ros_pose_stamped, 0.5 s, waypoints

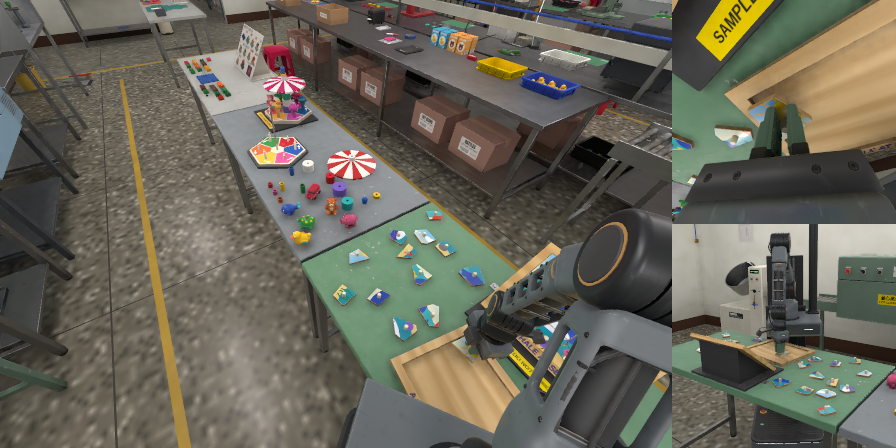R 372 -35 61, 0 0 -100, -90 -44 0, 11. Base. Camera 13 197 776, 63 26 -74, 38 -92 0
pose: {position: {x: 0.3717, y: -0.0348, z: 0.0610}, orientation: {x: 0.848, y: -0.531, z: 0.000, w: 0.002}}
gripper: {position: 0.0107}
base: {forward: 0.0000, left: 0.0000, turn_left: 0.000}

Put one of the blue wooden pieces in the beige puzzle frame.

pose: {position: {x: 0.3739, y: -0.0296, z: 0.0490}, orientation: {x: 0.848, y: -0.530, z: 0.000, w: 0.001}}
gripper: {position: 0.0005}
base: {forward: 0.0001, left: 0.0000, turn_left: 0.001}
